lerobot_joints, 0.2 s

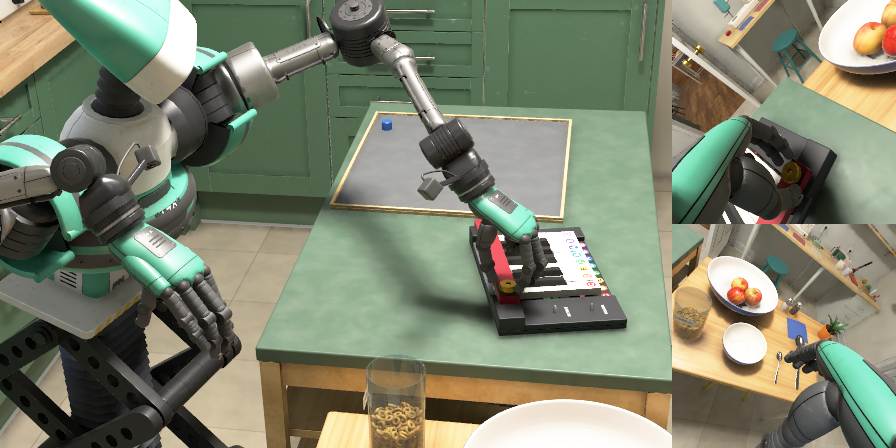R joints 61 112 -22 132 -79 69 -146, 402 -332 219, 1 0 -100, 100 1 1, 96, tips 15 -12 123, 21 106 124, 4 106 125, -13 107 122, -28 104 102. L joints 129 42 -124 98 75 -51 62, 625 166 68, 1 0 -100, -100 3 -1, 30, tips 14 -24 124, 23 -69 126, 6 -69 125, -10 -40 64, -21 -38 58. Torso joints 181. Base. Camera 1086 -1215 915, -42 78 -46, 89 45 -4
{"right_j1.pos": 61.1, "right_j2.pos": 111.6, "right_j3.pos": -22.1, "right_j4.pos": 132.2, "right_j5.pos": -79.5, "right_j6.pos": 69.0, "right_j7.pos": -146.4, "right_grip.pos": 100, "right_thumb_x.pos": 15.0, "right_thumb_y.pos": -12.1, "right_thumb_z.pos": 123.1, "right_index_x.pos": 21.1, "right_index_y.pos": 105.7, "right_index_z.pos": 124.2, "right_middle_x.pos": 4.0, "right_middle_y.pos": 106.3, "right_middle_z.pos": 125.3, "right_ring_x.pos": -12.5, "right_ring_y.pos": 106.7, "right_ring_z.pos": 121.6, "right_little_x.pos": -28.1, "right_little_y.pos": 104.4, "right_little_z.pos": 102.2, "left_j1.pos": 129.3, "left_j2.pos": 41.9, "left_j3.pos": -123.8, "left_j4.pos": 97.6, "left_j5.pos": 75.2, "left_j6.pos": -50.5, "left_j7.pos": 61.6, "left_grip.pos": 31, "left_thumb_x.pos": 14.4, "left_thumb_y.pos": -24.4, "left_thumb_z.pos": 124.2, "left_index_x.pos": 23.5, "left_index_y.pos": -69.2, "left_index_z.pos": 125.6, "left_middle_x.pos": 5.9, "left_middle_y.pos": -69.1, "left_middle_z.pos": 125.2, "left_ring_x.pos": -9.8, "left_ring_y.pos": -39.9, "left_ring_z.pos": 64.2, "left_little_x.pos": -20.9, "left_little_y.pos": -37.9, "left_little_z.pos": 57.7, "t1.pos": 180.8, "forward.pos": 0.0, "left.pos": 0.0, "turn_left.pos": 0.0}

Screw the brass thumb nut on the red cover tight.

{"right_j1.pos": 61.1, "right_j2.pos": 111.6, "right_j3.pos": -22.2, "right_j4.pos": 132.2, "right_j5.pos": -79.5, "right_j6.pos": 69.0, "right_j7.pos": -146.4, "right_grip.pos": 100, "right_thumb_x.pos": 14.9, "right_thumb_y.pos": -12.0, "right_thumb_z.pos": 123.1, "right_index_x.pos": 21.1, "right_index_y.pos": 105.6, "right_index_z.pos": 124.2, "right_middle_x.pos": 3.9, "right_middle_y.pos": 106.3, "right_middle_z.pos": 125.3, "right_ring_x.pos": -12.6, "right_ring_y.pos": 106.7, "right_ring_z.pos": 121.6, "right_little_x.pos": -28.1, "right_little_y.pos": 104.3, "right_little_z.pos": 102.2, "left_j1.pos": 128.7, "left_j2.pos": 34.3, "left_j3.pos": -123.2, "left_j4.pos": 95.2, "left_j5.pos": 71.8, "left_j6.pos": -66.3, "left_j7.pos": 89.3, "left_grip.pos": 31, "left_thumb_x.pos": 14.6, "left_thumb_y.pos": -24.6, "left_thumb_z.pos": 124.2, "left_index_x.pos": 24.3, "left_index_y.pos": -68.7, "left_index_z.pos": 125.5, "left_middle_x.pos": 5.9, "left_middle_y.pos": -69.0, "left_middle_z.pos": 125.2, "left_ring_x.pos": -9.8, "left_ring_y.pos": -39.9, "left_ring_z.pos": 65.6, "left_little_x.pos": -21.0, "left_little_y.pos": -38.4, "left_little_z.pos": 58.4, "t1.pos": 180.5, "forward.pos": 0.0, "left.pos": -0.1, "turn_left.pos": 0.0}
